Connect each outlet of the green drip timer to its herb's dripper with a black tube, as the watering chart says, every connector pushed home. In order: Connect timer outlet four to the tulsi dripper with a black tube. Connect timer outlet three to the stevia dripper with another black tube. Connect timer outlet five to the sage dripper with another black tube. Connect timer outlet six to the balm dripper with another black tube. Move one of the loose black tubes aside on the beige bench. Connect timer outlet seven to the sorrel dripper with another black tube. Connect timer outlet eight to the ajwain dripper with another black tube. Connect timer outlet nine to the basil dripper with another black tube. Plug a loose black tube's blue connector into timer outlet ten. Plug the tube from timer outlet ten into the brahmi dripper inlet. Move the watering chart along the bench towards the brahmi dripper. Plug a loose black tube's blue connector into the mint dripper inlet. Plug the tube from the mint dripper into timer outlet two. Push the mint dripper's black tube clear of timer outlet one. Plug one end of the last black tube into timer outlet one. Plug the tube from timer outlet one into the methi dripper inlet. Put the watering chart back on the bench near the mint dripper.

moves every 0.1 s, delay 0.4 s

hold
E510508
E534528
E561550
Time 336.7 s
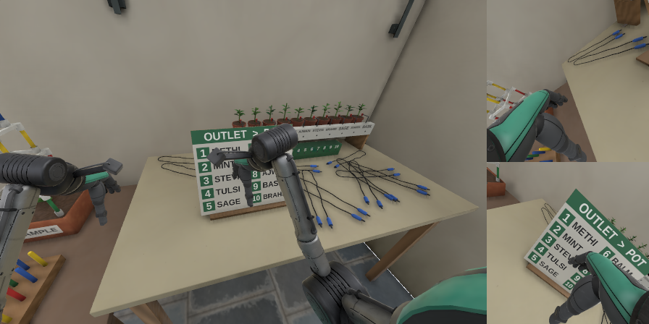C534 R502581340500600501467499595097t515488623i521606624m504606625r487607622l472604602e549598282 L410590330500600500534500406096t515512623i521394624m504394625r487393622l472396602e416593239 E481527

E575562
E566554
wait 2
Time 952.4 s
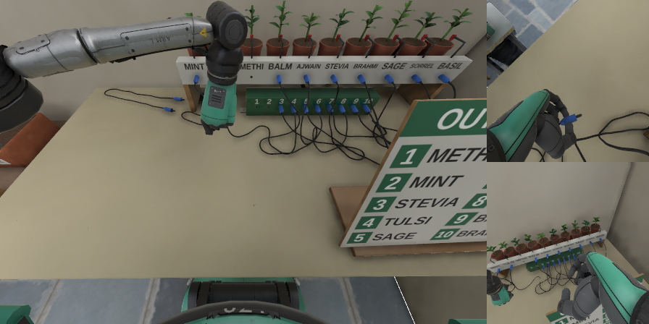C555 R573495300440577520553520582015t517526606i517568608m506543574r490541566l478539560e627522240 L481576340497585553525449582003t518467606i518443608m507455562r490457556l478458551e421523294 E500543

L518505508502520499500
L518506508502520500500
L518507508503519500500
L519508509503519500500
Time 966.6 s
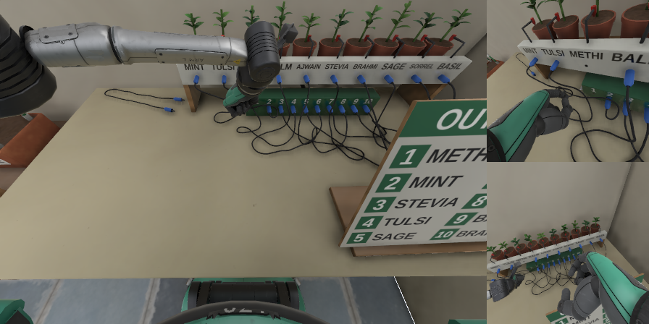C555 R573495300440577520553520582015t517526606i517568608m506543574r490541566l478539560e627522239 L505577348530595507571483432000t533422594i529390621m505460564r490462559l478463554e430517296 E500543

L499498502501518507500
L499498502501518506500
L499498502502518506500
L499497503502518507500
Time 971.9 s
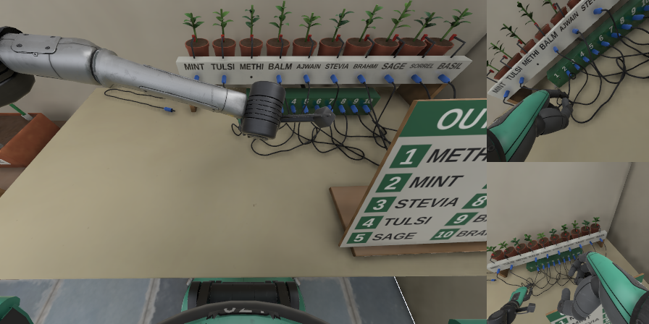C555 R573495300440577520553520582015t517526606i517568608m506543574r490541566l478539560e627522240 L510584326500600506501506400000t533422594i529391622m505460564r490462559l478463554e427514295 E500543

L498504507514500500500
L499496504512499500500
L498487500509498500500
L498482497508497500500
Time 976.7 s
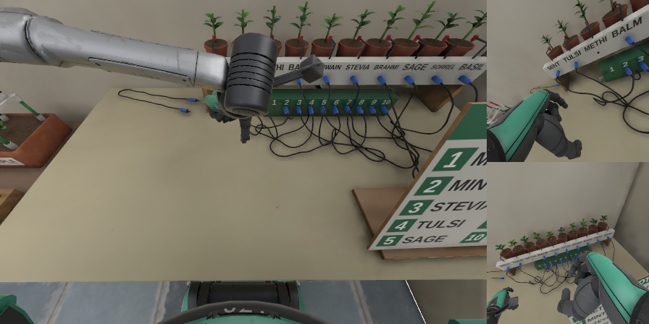C555 R573495300439577520553521582015t517526606i517568608m506543574r490541566l478539560e627522239 L494567326502599511542509410044t515493621i515412623m506456574r490460566l479461559e420511292 E500543

L487501502494482495500t501495500i501505500e497494497
L488500502495482495500i500505500
L489501501495482495500t500501500i500503500e496499498
L490502501496482495500e497493497
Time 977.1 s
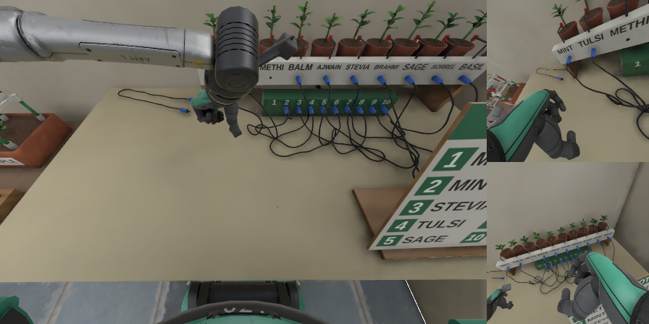C555 R573495300439577520553521582015t517526606i517568608m506543574r490541566l478539560e627522239 L488569326509600499563494422023t516479607i516426608m506456574r490460566l479461559e416513291 E500543

L491501501497482495500t500500499i500501500e497494497
L491501501498482495500t500497499i501504499m500500499r500500499l500500499
L491501501498481494500t500498500i500501500m500500501r499500500l500500501
L491501501498481495500t500498499i500502499m501500500l501500500
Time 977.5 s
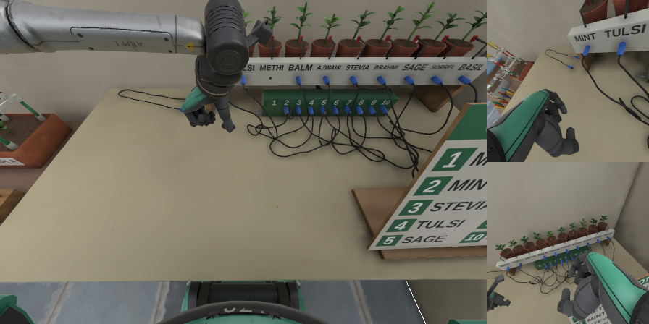C555 R573495300439577520553521582015t517526606i517568608m506543574r490541566l478539560e627522239 L483569327517598495580483442017t517476607i517432608m506456574r490460566l479461559e414512290 E500543

L491501501499482495500t500499500i499498500m500500501r500500501l500500501
L492501501500482495500
L493501501500481495500
L493501501500481496500
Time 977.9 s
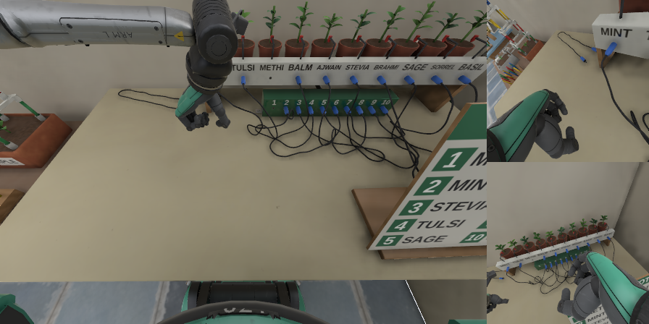C555 R573495300439577520553521582015t517526606i517568608m506543574r490541566l478539560e627522239 L480570327527596498591474466014t517475606i518434607m506457574r490460566l479461560e412511289 E500543

L493501501500481496500
L494501501501481496500
L494501501502481496500
L494501501502481497500
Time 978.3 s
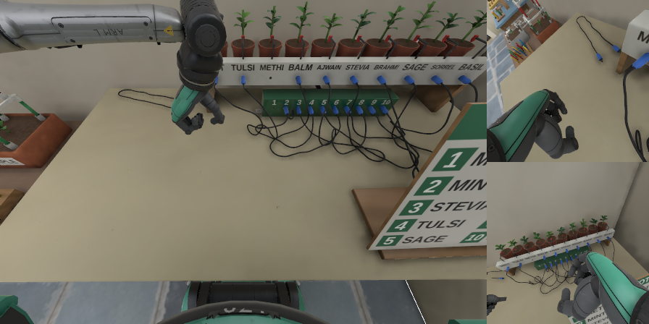C555 R573495300439577520553521582015t517526606i517568608m506543574r490541566l478539560e627522239 L477570328533594506594468492014t517474606i517432607m506457574r490460566l478461560e410513288 E500543

L494501501501481497500
L494501501501483497500
L496500501501489498500
Le500496499
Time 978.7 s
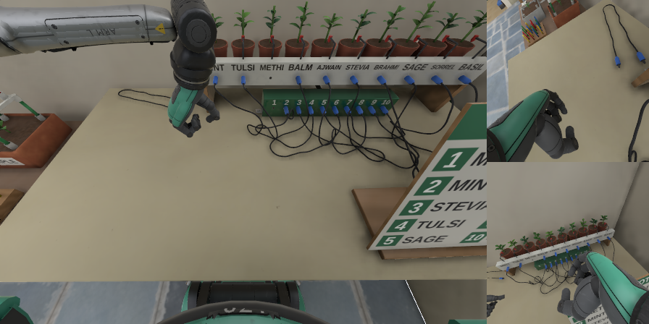C555 R573495300439577520553521582015t517526606i517568608m506543574r490541566l478539560e627522239 L474571329535592518591462517014t517474606i517432607m506457574r490460566l478461560e408514287 E500543

hold
hold
hold
hold
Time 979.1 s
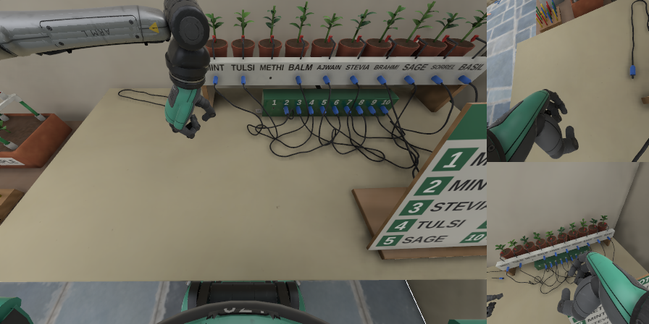C555 R573495300439577520553521582015t517526606i517568608m506543574r490541566l478539560e627522239 L472571330534591526584459535014t517474606i517432607m506457574r490460566l478461560e406516286 E500543

L498501500501492499500
L496501500502485498500
L495501501503481498500
L495501502503481499500
L495501502502481499500
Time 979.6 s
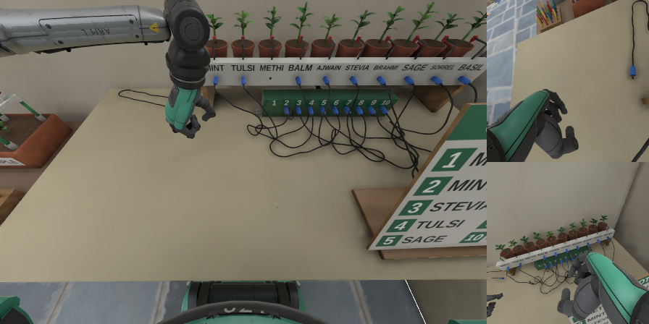C555 R573495300439577520553521582015t517526606i517568608m506543574r490541566l478539560e627522239 L472571330534591526584459534014t517474606i517432607m506457574r490460566l478461560e406515286 E500543

L495501501502481499500
L495501502503481499500
L495501502503481499500
L495501502502481499500
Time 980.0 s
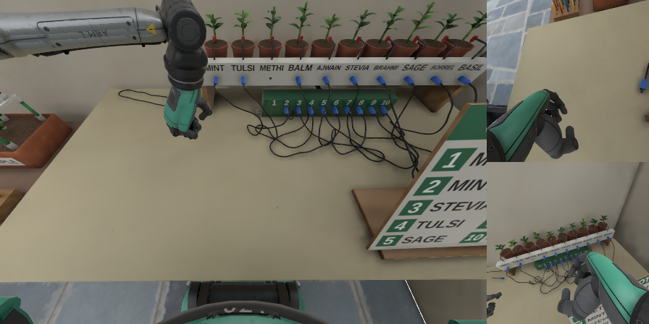C555 R573495300439577520553521582015t517526606i517568608m506543574r490541566l478539560e627522239 L470572331528589537573455552014t517474606i517432607m506457574r490460566l478461560e405515285 E500543

L495501501502480500500
L495501502502481500500
L495501502502481501500
L495501502502481501500
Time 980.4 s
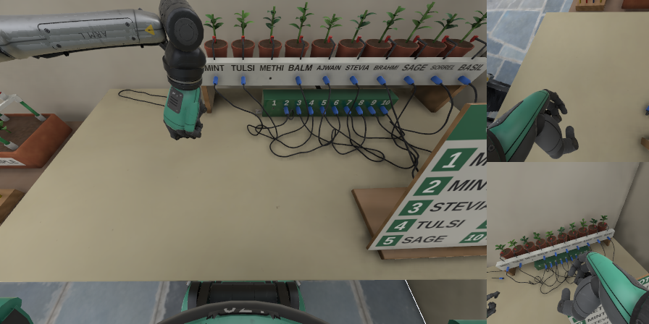C555 R573495300439577520553521582015t517526606i517568608m506543574r490541566l478539560e627522239 L468572332518587547555452569014t517474606i517432607m506457574r490460566l478461560e405516285 E500543

L496501502502481501500e502497501
L496501502502481501500
L495501503501481501500
L495500503501481501500
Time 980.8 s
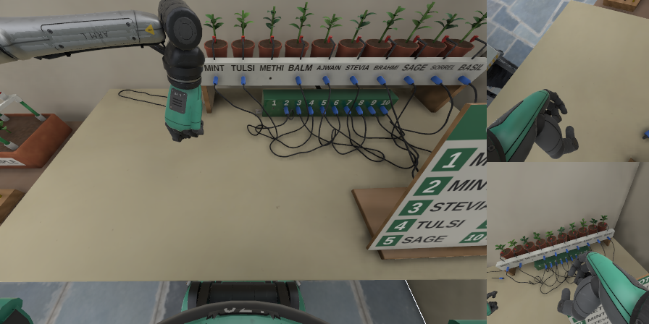C555 R573495300439577520553521582015t517526606i517568608m506543574r490541566l478539560e627522239 L465573333503585552533450580014t517474606i517432607m506457574r490460566l478461560e405517286 E500543

L495501503501481501500
L495501503501480501500
L495502503501480501500
L495502503500481502500
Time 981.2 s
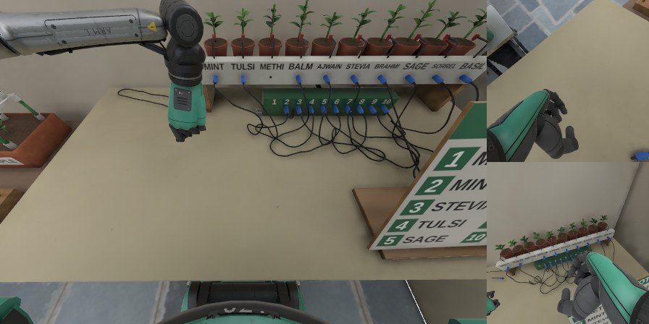C555 R573494300439577520553521582015t517526606i517568608m506543574r490541566l478539560e627522240 L463573334487584553511448585014t517474606i517432607m506457574r490460566l478461560e406516286 E500543

L495501503500481502500
L495501503500481501500
L494501503500481501500
L494501504499481501500
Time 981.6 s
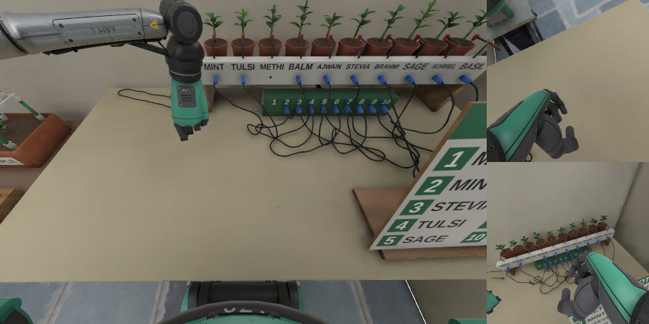C555 R573494300439577520553521582015t517526606i517568608m506543574r490541566l478539560e627522240 L460573335471583548487447584014t517474606i517432607m506457574r490460566l478461560e407516287 E500543

L495501504499481501500
L495502504499481501500
L494502504499481501500
L493501504498481501500
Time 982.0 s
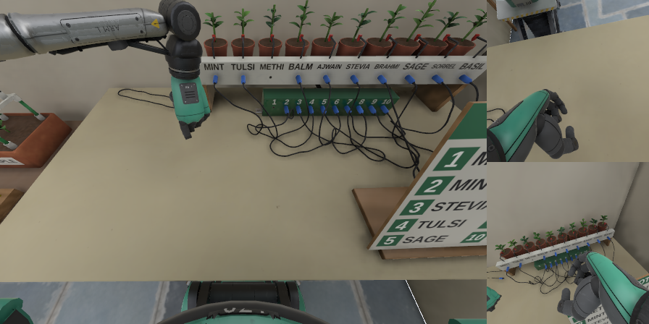C555 R573494300439577520553521582015t517526606i517568608m506543574r490541566l478539560e627522240 L457574336457582537465447577014t517474606i517432607m506457574r490460566l478461560e408517288 E500543

L493501504498481500500e502499501
L493502504498481500500
L493502504498481500500
L493503504497481499500
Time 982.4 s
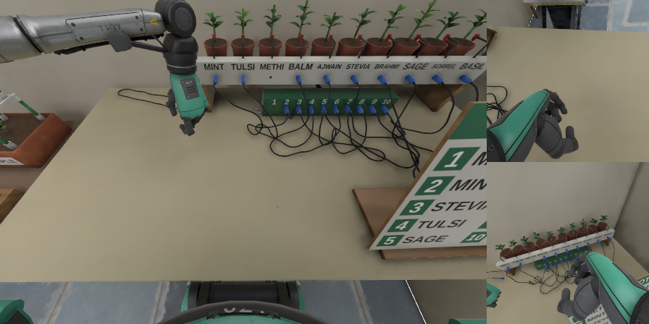C555 R573494300439577520553521582015t517526606i517568608m506543574r490541566l478539560e627522240 L454575337448582522446448566014t517474606i517432607m506457574r490460566l478461560e409518288 E500543

L492502505498481499500
L492502506498481498500
L491502505497481498500
L491503505497481497500
